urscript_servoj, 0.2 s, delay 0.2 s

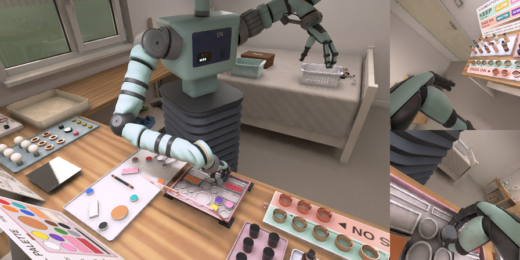R joints 21 42 -37 95 -125 79 92, 368 -173 24, 0 0 -100, -6 100 0, 22, tips 12 23 104, 20 57 105, 6 57 105. L joints 113 79 -88 132 -127 86 -124, 418 177 411, 0 0 -100, -100 0 0, 81, tips 13 10 103, 18 -89 104, 3 -90 105. Torso joints 325. Base. Camera 863 -554 642, -73 43 -53, 53 85 -4
servoj([0.3662, 0.7283, -0.6411, 1.6570, -2.1807, 1.3720, 1.6069]) # right
rq_move(187) # right
set_thumb([0.012, 0.023, 0.104]) # right
set_index([0.020, 0.057, 0.105]) # right
set_middle([0.006, 0.057, 0.105]) # right
servoj([1.9657, 1.3779, -1.5434, 2.2952, -2.2141, 1.4972, -2.1665]) # left
rq_move(0) # left
set_thumb([0.013, 0.010, 0.103]) # left
set_index([0.018, -0.089, 0.104]) # left
set_middle([0.003, -0.090, 0.105]) # left
set_torso([0.325])
set_base([0.000, 0.000, 0.0000])

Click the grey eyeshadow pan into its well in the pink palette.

servoj([0.3652, 0.7272, -0.6416, 1.6552, -2.1818, 1.3696, 1.6058]) # right
rq_move(173) # right
set_thumb([0.012, 0.020, 0.105]) # right
set_index([0.020, 0.059, 0.105]) # right
set_middle([0.006, 0.060, 0.105]) # right
set_base([0.000, 0.000, 0.0004])
